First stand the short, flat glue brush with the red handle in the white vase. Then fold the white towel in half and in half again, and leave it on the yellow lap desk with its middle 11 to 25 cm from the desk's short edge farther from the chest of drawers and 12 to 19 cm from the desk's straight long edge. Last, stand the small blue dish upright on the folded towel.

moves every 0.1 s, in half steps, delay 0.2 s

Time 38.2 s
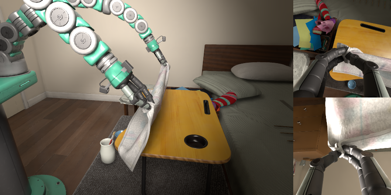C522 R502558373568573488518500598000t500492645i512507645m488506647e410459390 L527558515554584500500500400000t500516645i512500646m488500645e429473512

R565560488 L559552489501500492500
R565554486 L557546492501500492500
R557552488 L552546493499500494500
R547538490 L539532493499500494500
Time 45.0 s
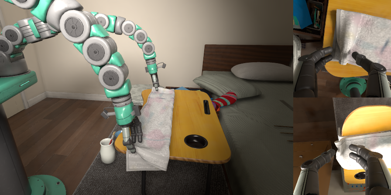C522 R490592375521598496518500598034t500474645i512525646m488525647e429480382 L514592518521598500499500400053t500536646i512466647m488466647e442499514

R481444473 L494470442502504487500
R473448464e472456481 L492476422503506481500
R468450457e469456475 L487488403504508479500
R467450451 L487492393504508477500
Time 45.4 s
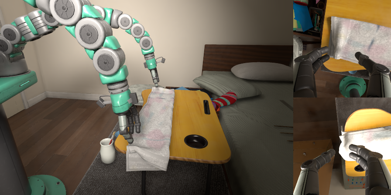C522 R488580372522598496518500598034t500474645i512525646m488525647e425471379 L514583511527596501498501400064t500541645i512460646m488460647e438489509

R466450449 L488494390504508475500
R466452449 L486496389504510475500
R465452449 L486494391504510475500
R465450449 L486494391504508475500
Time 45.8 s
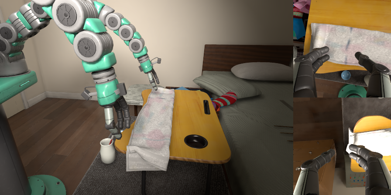C522 R481570362522598496518500598034t500474645i512525646m488525647e417462373 L512581489543590502493505400065t500541645i512460646m488460647e430482493

R465454451 L487498393504508477500
R465456453 L489494394504508477500
R468458457 L491492404502508477500
R473462462 L491494416502508479500
